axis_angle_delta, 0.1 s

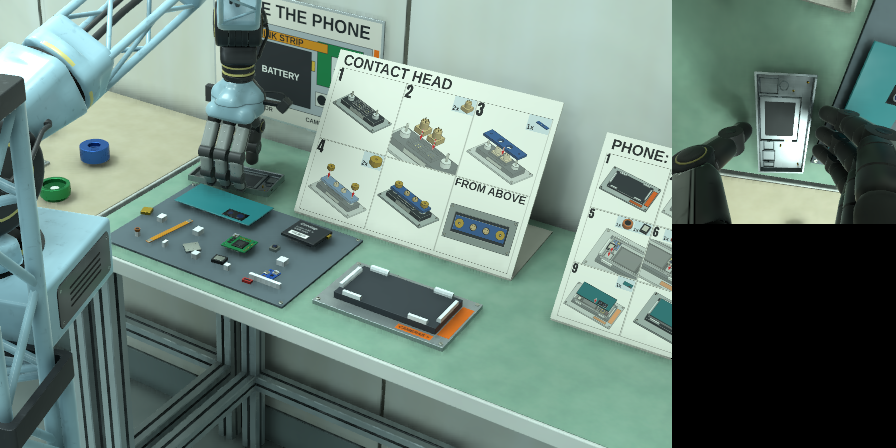R 872 -53 28, -2 0 -100, -99 14 2, 87, tips 0 -56 176, 30 54 178, 0 54 178, -30 54 178. Camera -920 -647 975, 85 19 -49, 24 -97 3

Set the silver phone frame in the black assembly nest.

position: -0.1 -0.1 -0.7; rotation: -0.10 -0.04 0.99 0.2; gripper: 8.7; thumb: 0.0 -0.1 0.0; index: 0.0 0.0 0.0; middle: 0.0 0.0 0.0; ring: 0.0 0.0 0.0
